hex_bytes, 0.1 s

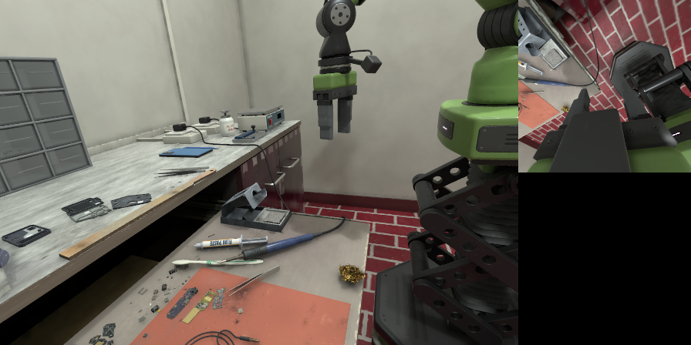R 160 123 589, 0 100 1, 74 0 67, 60. Camera 309, -4 33 94, 99 11 0

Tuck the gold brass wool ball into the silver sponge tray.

73772A84E7FD80893A5C9
